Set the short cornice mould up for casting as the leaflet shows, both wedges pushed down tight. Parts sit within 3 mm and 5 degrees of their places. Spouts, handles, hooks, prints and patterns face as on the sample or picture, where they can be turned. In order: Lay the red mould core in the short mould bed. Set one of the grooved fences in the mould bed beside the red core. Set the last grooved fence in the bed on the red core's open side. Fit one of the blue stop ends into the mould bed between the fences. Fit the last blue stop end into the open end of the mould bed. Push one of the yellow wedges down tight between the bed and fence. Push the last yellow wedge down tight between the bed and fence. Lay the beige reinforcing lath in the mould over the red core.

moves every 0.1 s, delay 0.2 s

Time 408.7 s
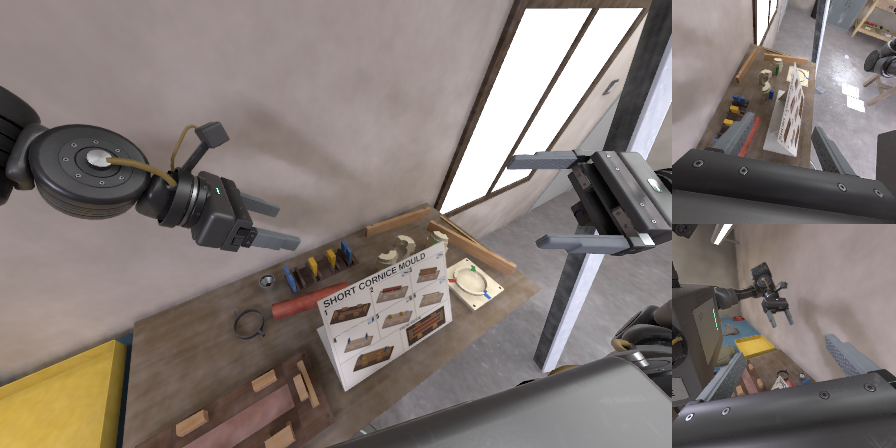C544 R566542310401507509507471595110e644600285 L486573322564569533549497413080e383540296

L500559517497503507500
L499559517497503508500
L499558517497503508500
L499559516497503508500
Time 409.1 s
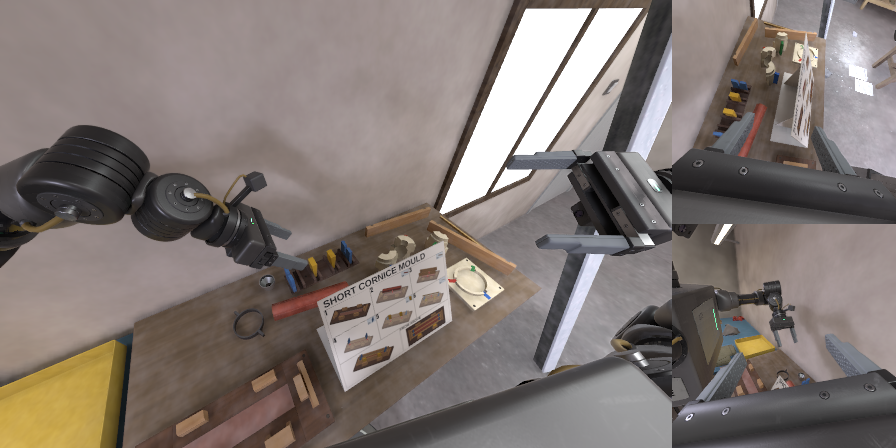C544 R566542310401507509507471595110e644600285 L486597329558577527545497411080e387555300

L499559516497503507500
L498559516498503507500
L497559516498503508500
L497559515498503508500
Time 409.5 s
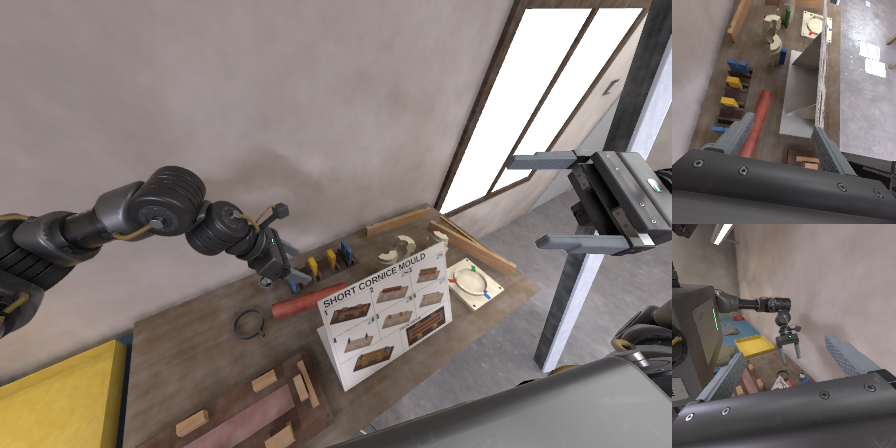C544 R566542310401507509507471595110e644600284 L485617334552583521541498409080e392568302

L497559515497503508500
L497559516498503508500
L497559516498503508500
L497560515498503507500
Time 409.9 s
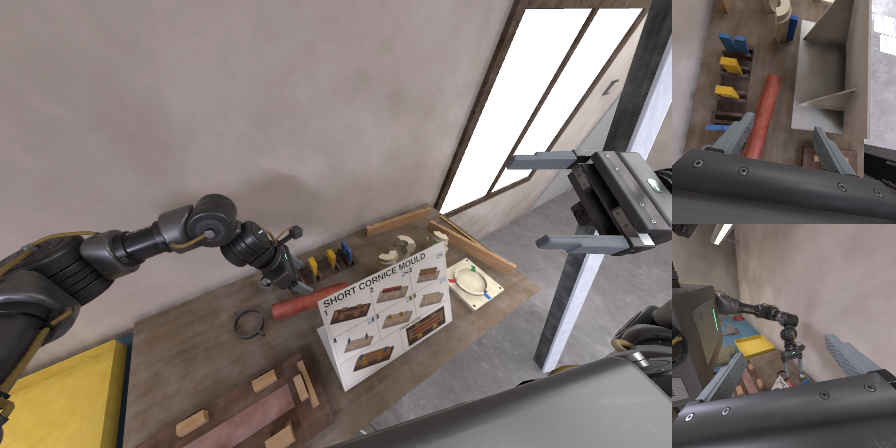C544 R566542310401507509507471595110e644600285 L484640340544589516537498407080e400578304

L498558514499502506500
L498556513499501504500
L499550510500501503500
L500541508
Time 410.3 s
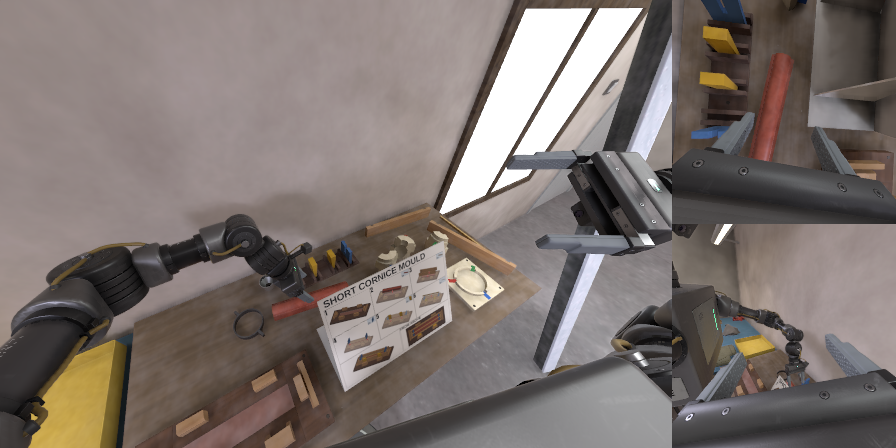C544 R566542310401507509507471595110e644600284 L483666347535593512534499406080e410588305

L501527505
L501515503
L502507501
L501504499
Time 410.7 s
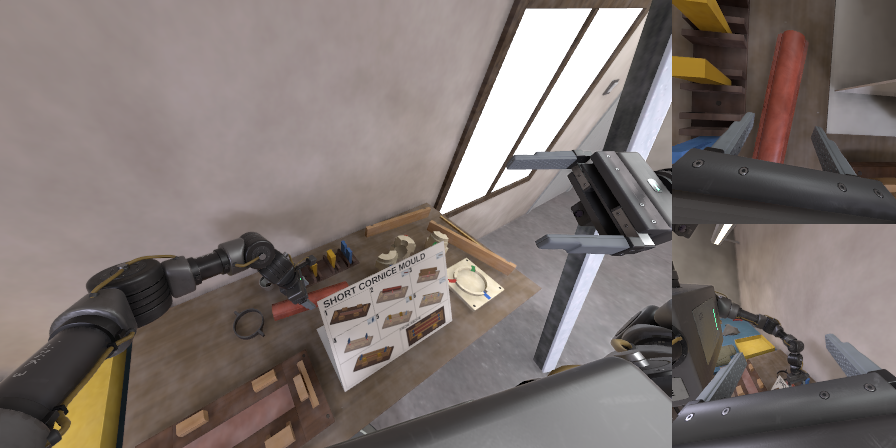C544 R566542310401507509507471595110e644600284 L483679349534593512533500406080e415593304

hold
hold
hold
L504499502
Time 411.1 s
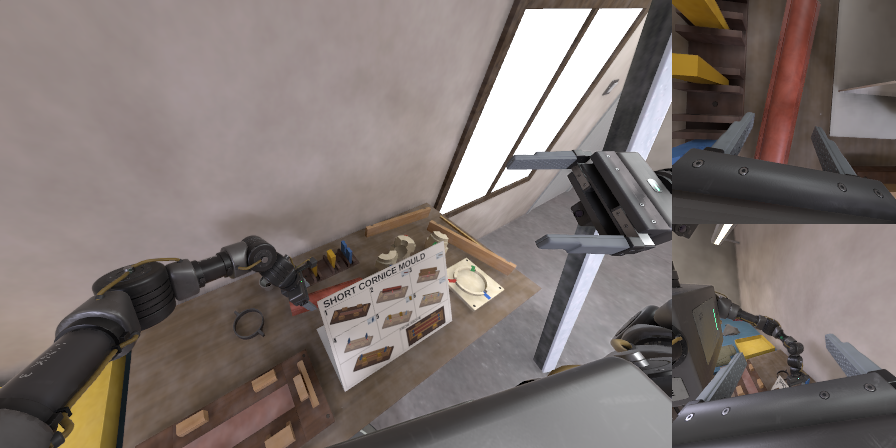C544 R566542310401507509507471595110e644600285 L484680349534593512533500406080e415594304

L508499503
L517499506
L523499508500499500500
L528499510
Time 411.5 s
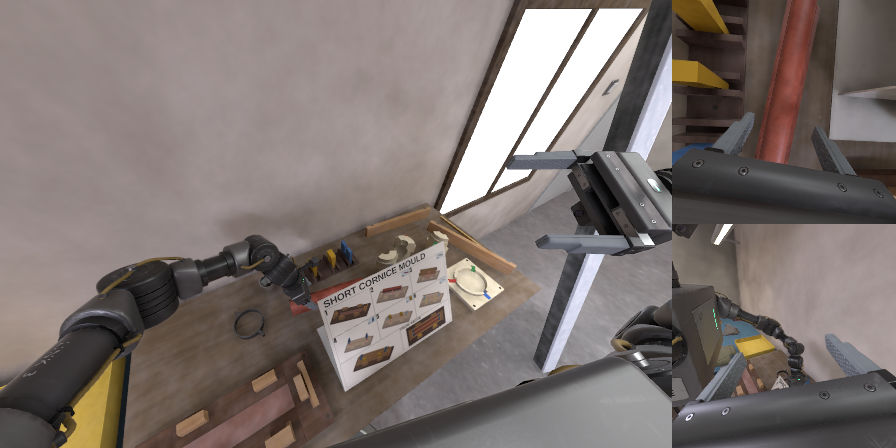C544 R566542310401507509507471595110e644600285 L488680351534593512533500406080e418594305

L527499509500499500500
L520499507
L512499504
L505500502
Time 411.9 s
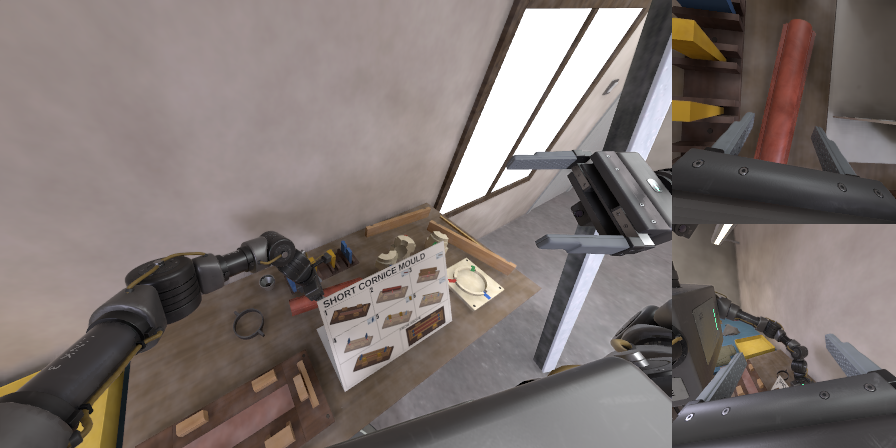C544 R566543310401506509507471595110e643600284 L496679353534593512534500406080e429593307

L503500501
hold
hold
hold
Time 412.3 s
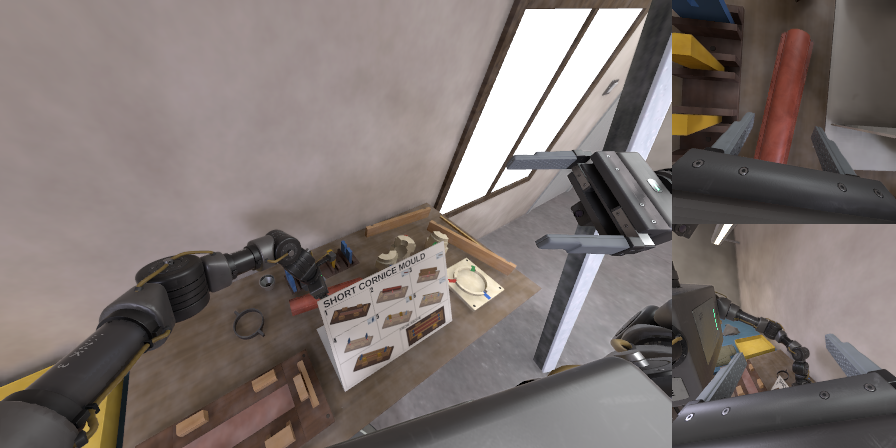C544 R566542310401507509507471595110e644600285 L498679354534593512534500406080e431593308

L500503499
L500506499
L502513500
L503517501
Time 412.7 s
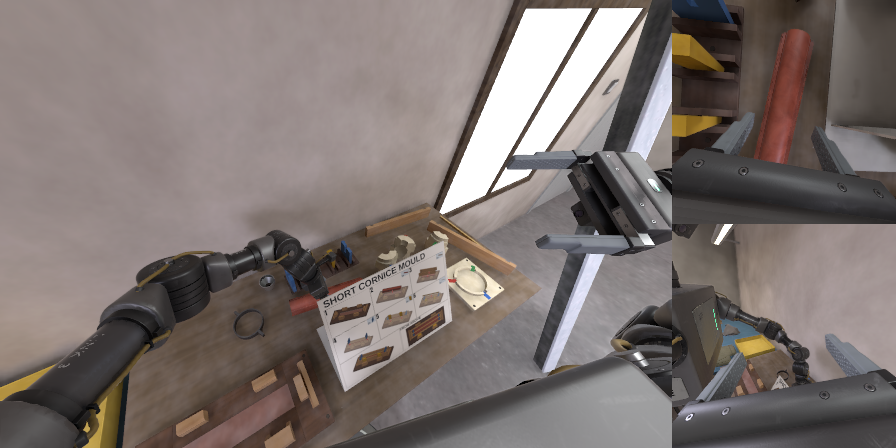C544 R566542310401507509507471595110e644600285 L498681354534593512534500406080e431594308

L504519500
L503518500
L502514500
L501509501
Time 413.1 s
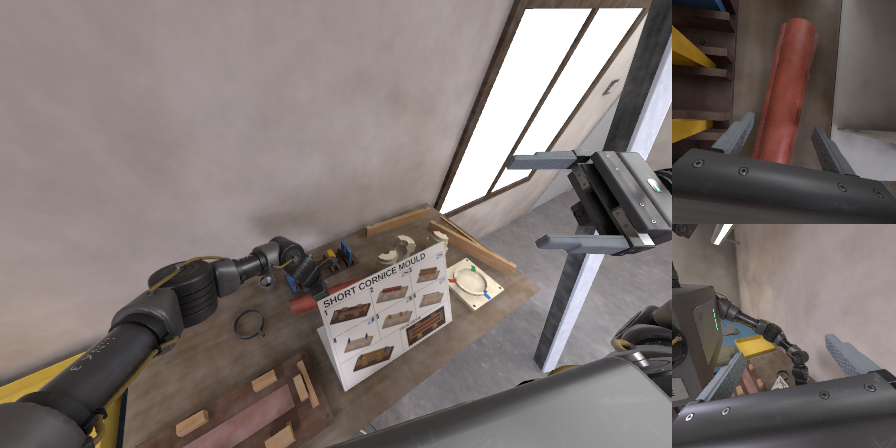C544 R566542310401506509507471595110e644600284 L500687354534593512534500406080e436597306

L500505500
hold
hold
hold
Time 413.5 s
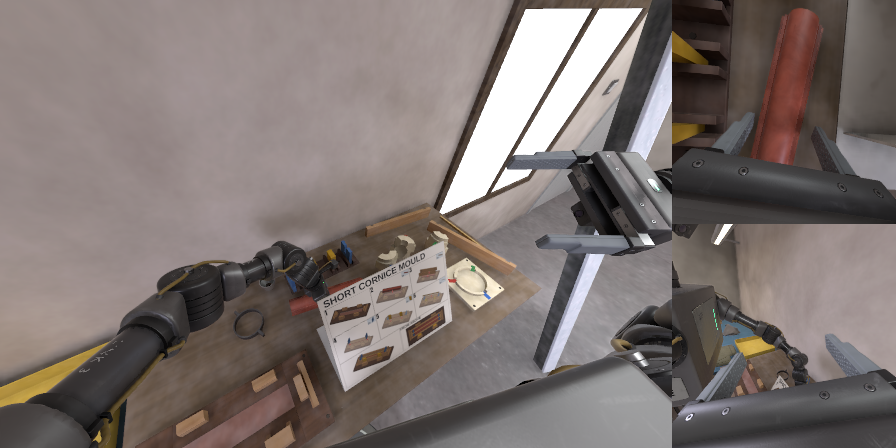C544 R566542310401507509507471595110e644600285 L500690354534593512534500406080e438598306

L500500500500500500460
L500500500500500500460
L500500500500500500460
L500499500500500500460
L500499499500500500460
L500499499500500500490
